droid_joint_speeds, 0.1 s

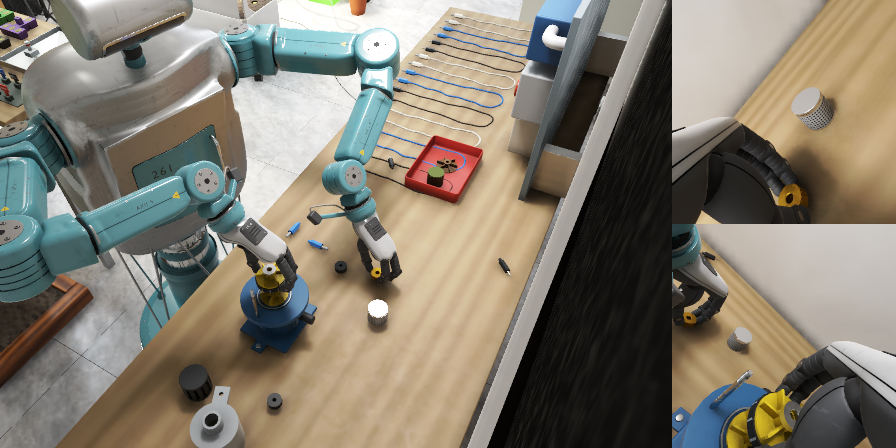R joints 111 28 -98 119 59 -75 81, 492 -37 147, 0 0 -100, 96 27 0, 50, tips 15 14 124, 21 78 125, 4 79 126. L joints 106 39 -118 108 44 -58 89, 562 174 21, 0 0 -100, -100 0 0, 20, tips 15 -29 124, 21 -63 125, 4 -65 125. Torso joints 230. Camera 1016 -354 920, -50 46 -73, 70 71 -3

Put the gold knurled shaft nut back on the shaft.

[-0.15, -0.01, -0.08, 0.03, -0.21, 0.03, 0.09, 0.63, 0.000, 0.000, 0.000, 0.000, 0.000, 0.000, 0.000, 0.000, 0.000, 0.41, 0.22, 0.02, 0.31, 0.49, 0.60, -1.24, 0.95, 0.000, 0.000, 0.000, 0.005, 0.017, 0.001, 0.000, 0.000, 0.000, 0.000]
